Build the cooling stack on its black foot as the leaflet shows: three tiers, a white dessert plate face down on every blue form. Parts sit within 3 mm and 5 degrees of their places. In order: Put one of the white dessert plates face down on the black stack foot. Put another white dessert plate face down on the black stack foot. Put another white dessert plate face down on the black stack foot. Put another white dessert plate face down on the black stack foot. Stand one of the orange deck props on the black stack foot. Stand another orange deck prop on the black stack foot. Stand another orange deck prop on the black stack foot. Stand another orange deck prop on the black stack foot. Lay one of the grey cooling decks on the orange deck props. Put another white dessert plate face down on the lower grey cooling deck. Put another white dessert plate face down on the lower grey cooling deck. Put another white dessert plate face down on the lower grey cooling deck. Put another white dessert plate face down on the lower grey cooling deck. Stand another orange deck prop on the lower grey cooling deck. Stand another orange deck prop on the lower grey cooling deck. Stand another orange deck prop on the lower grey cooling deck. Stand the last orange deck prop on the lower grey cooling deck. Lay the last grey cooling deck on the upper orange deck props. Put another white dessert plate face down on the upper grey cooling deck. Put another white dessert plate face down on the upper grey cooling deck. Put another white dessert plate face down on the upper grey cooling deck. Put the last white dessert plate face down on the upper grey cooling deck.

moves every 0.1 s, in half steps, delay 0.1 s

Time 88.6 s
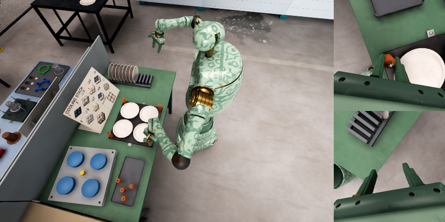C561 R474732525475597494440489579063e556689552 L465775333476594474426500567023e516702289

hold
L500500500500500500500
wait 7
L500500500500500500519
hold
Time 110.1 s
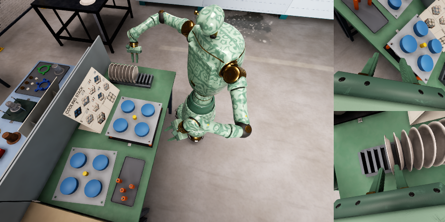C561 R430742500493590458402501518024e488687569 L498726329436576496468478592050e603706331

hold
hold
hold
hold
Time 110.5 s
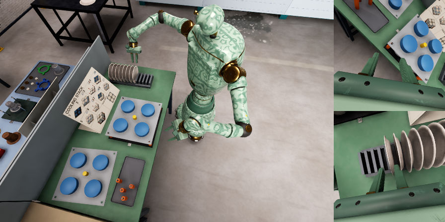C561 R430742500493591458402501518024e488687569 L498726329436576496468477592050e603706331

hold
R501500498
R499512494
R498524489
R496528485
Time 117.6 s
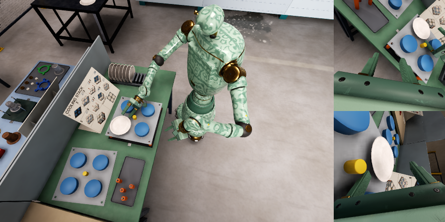C561 R424752377440535428478406473095e481723484 L498726329436576496468477592050e603706331

R516484525
R510462543502506491500e477492547
R502446560505512484500e467478553
R498448572507516478500
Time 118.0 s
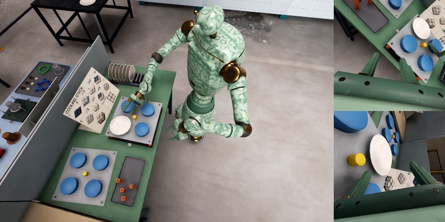C561 R426747384440538430473408473095e478723491 L498726329436576497468477592050e603706331

R494458581509520472500
R492468587509522469500
R492474587510522470500
R492478590510522470500
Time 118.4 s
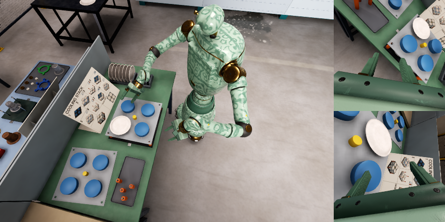C561 R425738402440555442451417473095e473719503 L498726329436576496468477592050e603706331

R491480591509522469500
R491484594509522469500
R493486595510520470500
R494488594511520468500
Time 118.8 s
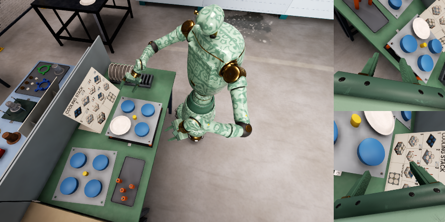C561 R423734425447573457427435479095e470714516 L498726329436576496468477592050e603706331

R494492594510522467500
R494494594509524469500
R496494595510522470500
R495494596511522468500
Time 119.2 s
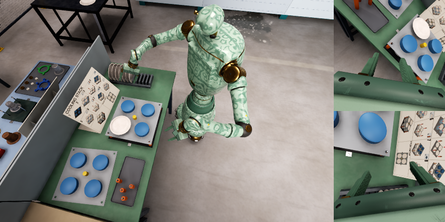C561 R422733446459586470412454488095e469707526 L498726329436576496468477592050e603706331

R495496596510522467500
R497498593509522469500
R499498594510522470500
R497500596510522470500
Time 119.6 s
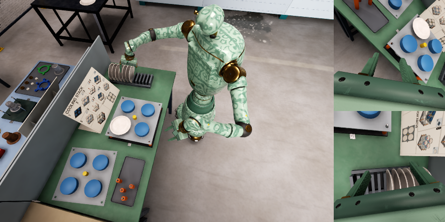C561 R421732466476595482403476501095e469700536 L498726329436576496468477592050e603706331

R497502596509522469500
R497504593509520469500
R498508589508518473500
R498510566505512484500
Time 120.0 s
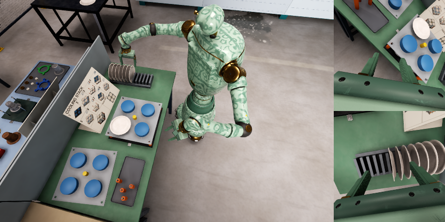C561 R421733487496599490401497515095e471695544 L498726329436576496468477592050e603706331

R499510542503506492500
R500506520
R500500507
hold
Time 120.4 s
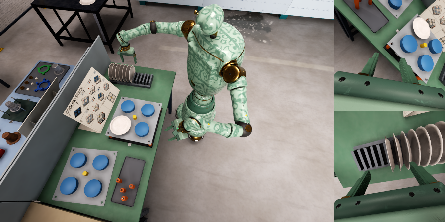C561 R421735492499600491402501518095e472694546 L498726329436576496468477592050e603706331

hold
R500508500500500500460
R500518497500500500460
R500530497500500500460
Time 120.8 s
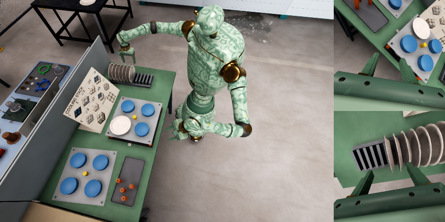C561 R420737492499600491402501518055e472695546 L498726329436576496468477592050e603706331

R500540497500500500469
R498538499
R500532497
R501528498
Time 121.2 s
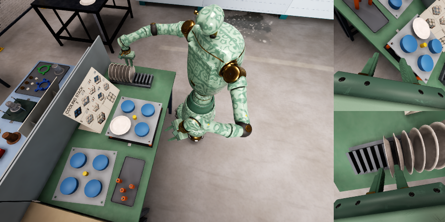C561 R420745491499600491402501518024e473699545 L498726329436576496468477592050e603706331

R501524498
R501518498
R500514500
R500508500
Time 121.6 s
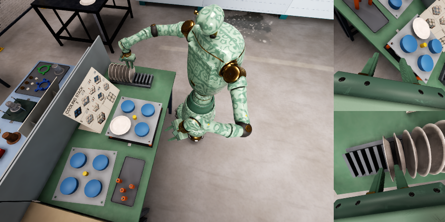C561 R420749491499600491402501518024e473701545 L498726329436576496468477592050e603706331

hold
hold
hold
R502498501500500500476
hold
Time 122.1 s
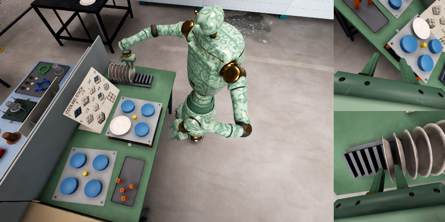C561 R420750491499600491402501518022e473701545 L498726329436576496468477592050e603706331

hold
hold
R500490500
R500476500
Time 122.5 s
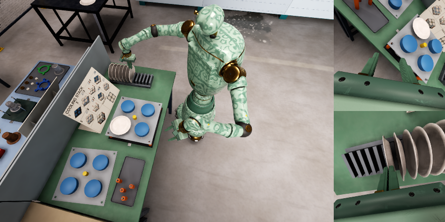C561 R420750491499600491402501518001e473701545 L498726329436576496468477592050e603706331

R500454500
R502428501
R506412489499498504500
R511408468498492513500
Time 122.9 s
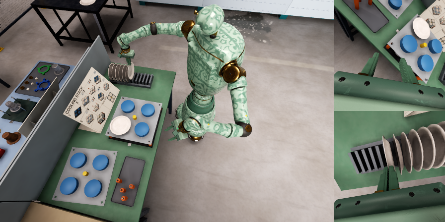C561 R420738491498600491402500518001e472697546 L498726329436576496468477592050e603706331

R518420446497488520500
R527444425495486526500
R531466410493484530500
R533482404493484530500
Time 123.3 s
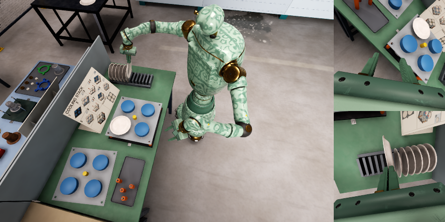C561 R425722474479597486402480507001e469692542 L498726329436576496468477592050e603706331

R535494401493484530500
R535504401491484531500e490536450
R535508401491484531500
R535510401491484531500
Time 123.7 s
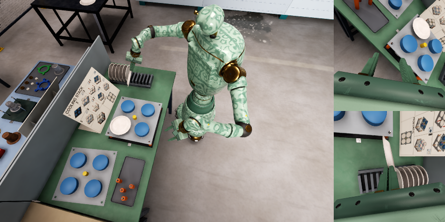C561 R432722455462590479408461498001e467696535 L498726329436576496468477592050e603706331

R535514401491484531500
R537518402493484530500
R537520402493484532500
R535522404493484532500
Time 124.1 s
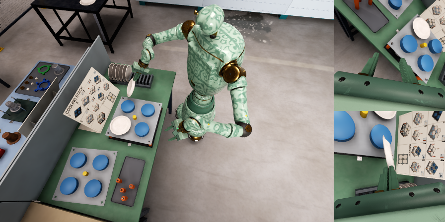C561 R439725433445578468420440491001e467705520 L498726329436576496468477592050e603706331

R535522404491484531500
R536526407493484532500
R536528407493484532500
R537528405494482531500
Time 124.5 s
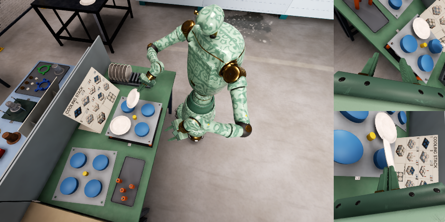C561 R447731412433561457439422486001e470714505 L498726329436576496468477592050e603706331

R536530407494482531500
R536532407491484531500e522512439
R537534408491484531500e523506437
R537534408493484532500e530506435
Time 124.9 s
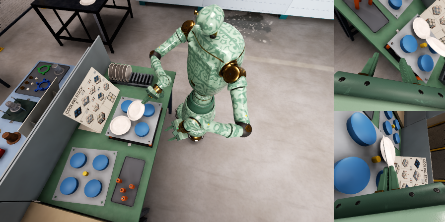C561 R456738388427539444463408484001e476718487 L498726329436576496468477592050e603706331

R535536414494484531500e534506435
R534538418495486526500e537504435
R527536435497490518500
R516528459
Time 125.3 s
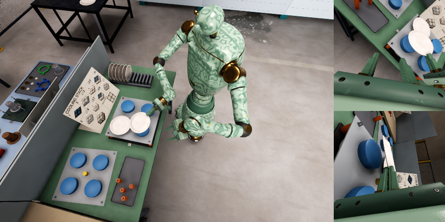C561 R464746369427522436483403485001e485720473 L498726329436576496468477592050e603706331

R506518482500498503500
R500508497
hold
R499502502
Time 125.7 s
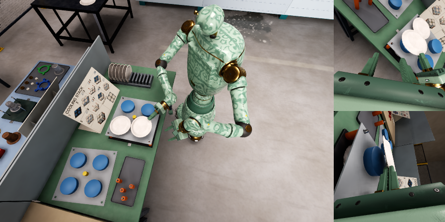C561 R465748367427521435485402485001e487720471 L498726329436576496468477592050e603706331

hold
R500506500
R498516499
R498522499498500499500
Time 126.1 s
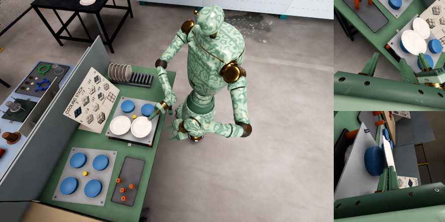C561 R465749367427522435485402485001e487720471 L498726329436576496468477592050e603706331

R500524500
R502524501
R499520502
R499512502
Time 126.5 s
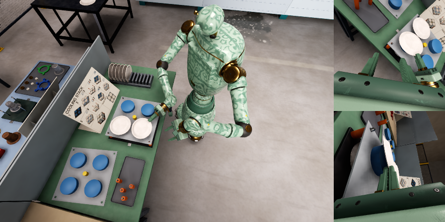C561 R465755367427522435484402485001e489722470 L498726329436576496468477592050e603706331

R502506501
hold
hold
hold
R500498500500500500540
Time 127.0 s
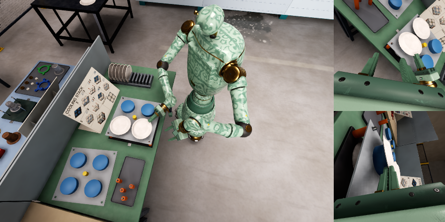C561 R465756367427521435484402485001e490723470 L498726329436576496468477592050e603706331

R500498500500500500540
R502498501500500500540
R502498501500500500531
hold
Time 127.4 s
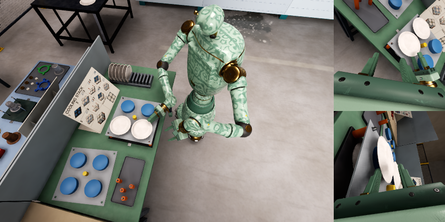C561 R465756367427522435484402485063e490723470 L498726329436576496468477592050e603706331

hold
R506498505
R516494515
R512478534500502497500e480502530
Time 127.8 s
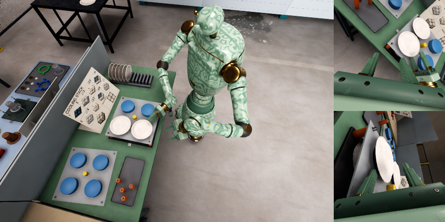C561 R466756368427522435484402485063e489724471 L498726329436576496468477592050e603706331

R495456556500504490500e460494553
R476446575499506482500e451492571
R463454588499508474500e453492582
R459466594500510470500e457490586
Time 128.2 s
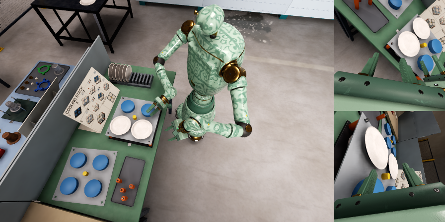C561 R464747381428529437473405486063e482723481 L498726329435576497468477592050e603706331

R456472597501512468500e463488588
R454478601500512467500e469484590
R455482602500512467500e474478593
R455486602500512467500e479472594
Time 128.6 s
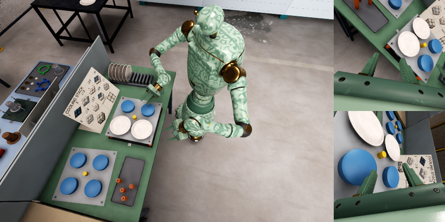C561 R453741405433549444447416490063e473718506 L498726329435576496468477592050e603706331

R455488602501512468500e483466595
R457490603501512468500e487460596
R457492603500512467500e495454596
R457494603500512467500
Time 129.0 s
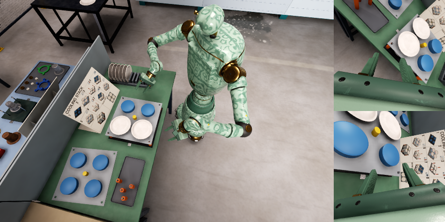C561 R444739428442564449428431495063e470710527 L498726329435576497468477592050e603706331

R457494603500510467500
R460496603500510467500
R460498603500512467500
R458498601500512467500
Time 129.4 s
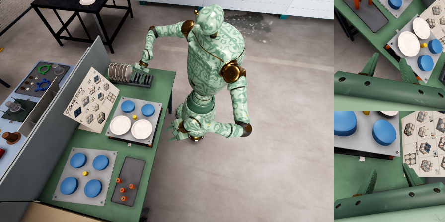C561 R436739447454575453415448501063e472702542 L498726329435576496468477592050e603706331

R458498601501510468500
R460500603501510468500
R460502603500510467500
R461504601500510467500
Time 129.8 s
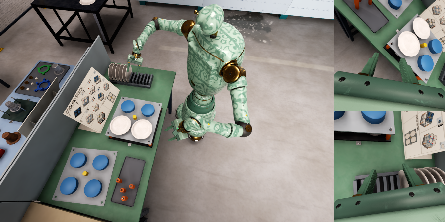C561 R427739470470585456405470508063e478693556 L498726329435576496468477592050e603706331

R461504601500510467500
R463506598501510468500
R465508592502510474500
R469510577502506481500
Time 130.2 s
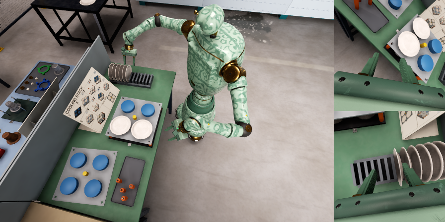C561 R418740495489590458401496517063e481689561 L498726329436576496468477592050e603706331

R478512551500504490500
R488510526
R496504512
R500500503
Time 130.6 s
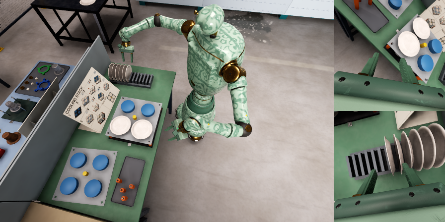C561 R414742502493590458402501518063e481689561 L498726329436576496468477592050e603706331

hold
hold
hold
R500506497500500500461
R499514492
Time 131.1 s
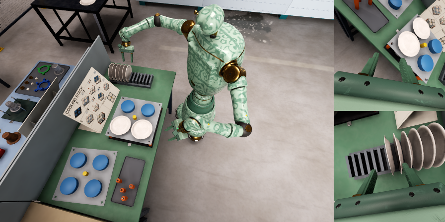C561 R414743502493591458402500518051e481690561 L498726329436576496468477592050e603706331

R498524489501498498500
R497528488
R498526489500500500500
R500522490
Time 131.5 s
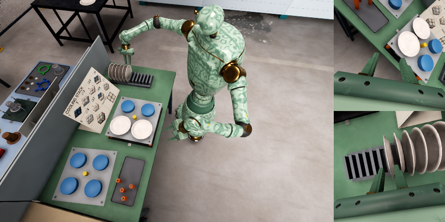C561 R414749499494591459402501517024e479692559 L498726329436576496468477592050e603706331

R499516492
R499512494
R500508497
R501502498
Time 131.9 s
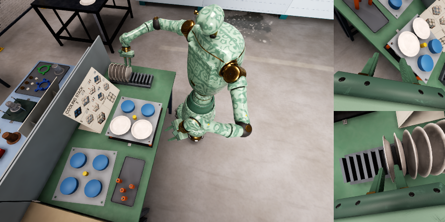C561 R413752498494591459402501518024e479694557 L498726329436576496468477592050e603706331

hold
hold
R500498500500500500476
hold
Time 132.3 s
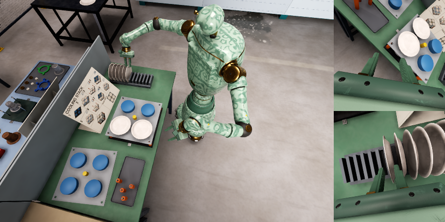C561 R413752498493591459402501518021e479694557 L498726329436576496468477592050e603706331

hold
R502500501
R502498501
R502484501
R500464500
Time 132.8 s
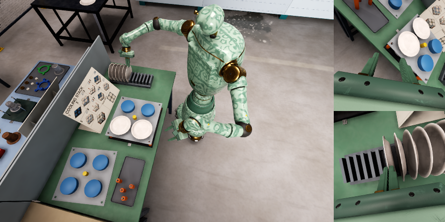C561 R414751498494591459402501518001e479693558 L498726329436576496468477592050e603706331

R501436498
R504416495500500503500
R508414476502498514500
R512422451503496525500
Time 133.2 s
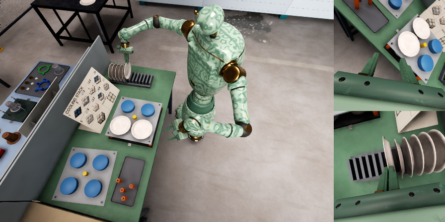C561 R414739497492591459402500518001e479690559 L498726329436576496468477592050e603706331

R518440433506494532500
R521460423506494535500e494488495
R521474416505496536500e488500486
R524482413505496536500e481508473
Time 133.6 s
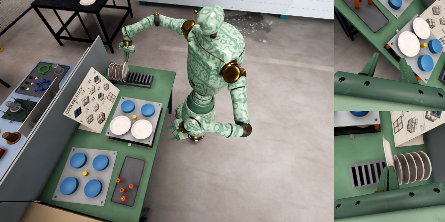C561 R417725481470588462405473513001e478687558 L498726329436576496468477592050e603706331

R525490411505494536500e477516465
R525496411505494536500
R525502411505494536500
R522504411505494536500
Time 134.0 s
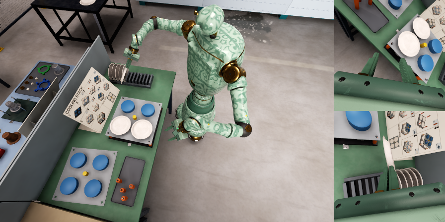C561 R422723464451579464414450508001e473690551 L498726329436576496468477592050e603706331

R524508413505494536500
R525512414505494536500
R525518414505496536500
R524520415505496536500
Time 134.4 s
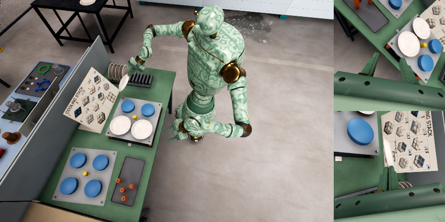C561 R427725444433565464430428502001e468698536 L498726329436576496468477592050e603706331

R524526418505494536500
R523534420505494536500
R522542424507494538500e514544422
R522548429507496538500e517540428
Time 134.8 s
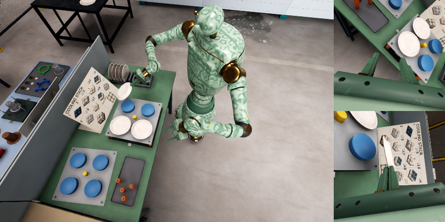C561 R433732423418543463455411496001e468711513 L498726329436576496468478592050e603706331

R518558441506496535500e520538437
R514566455504496531500e523536450
R508556476503496520500
R503540492502498507500
